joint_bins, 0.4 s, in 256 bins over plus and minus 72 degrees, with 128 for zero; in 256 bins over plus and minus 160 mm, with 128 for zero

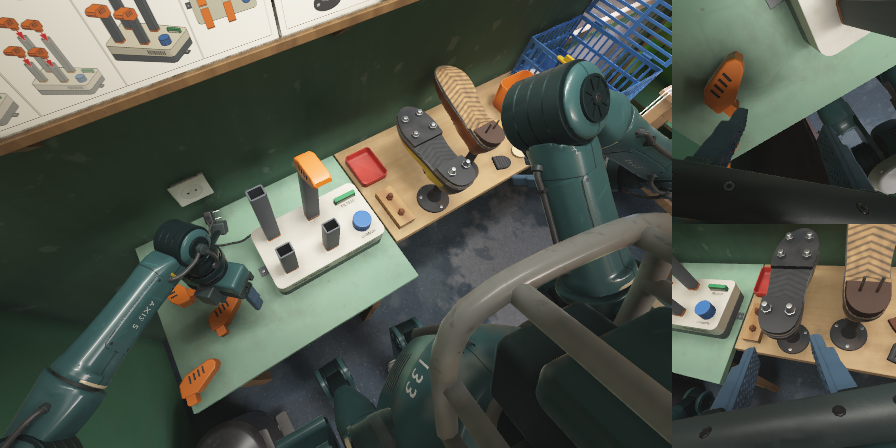R joints 127 -9 100 137 -88 -104 32, 329 -374 258, 68 34 -65, 44 -90 -1, 52. L joints 100 59 -102 110 -72 91 9, 375 250 143, -27 -8 -96, -62 -75 23, 71. Torso joints 368. Base. Camera 169 149 797, 37 -21 -90, -45 -89 2

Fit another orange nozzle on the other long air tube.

128 128 127 128 127 128 129 120 127 126 116 124 101 128 113 165 126 128 128 128
